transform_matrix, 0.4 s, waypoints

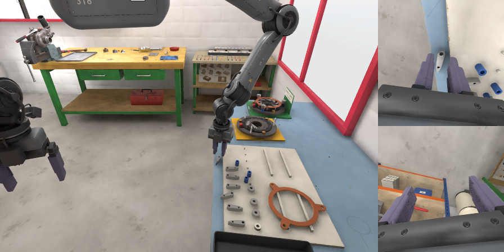R 308 -243 259, 0 0 -100, 0 100 0, 94. L 110 333 49, 0 0 -100, 67 74 0, 26. Base. Camera 753 -5 613, -82 25 -52, 30 95 -1
right matrix: -1.000 0.001 -0.001 0.308 0.001 1.000 0.000 -0.243 0.001 0.000 -1.000 0.259; gripper: 0.094
left matrix: -0.740 0.673 0.001 0.110 0.673 0.740 0.003 0.333 0.001 0.003 -1.000 0.049; gripper: 0.026
base: 0.000 0.000 0.000

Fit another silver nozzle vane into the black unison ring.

left matrix: -0.739 0.674 0.001 0.108 0.674 0.739 0.003 0.334 0.001 0.003 -1.000 0.024
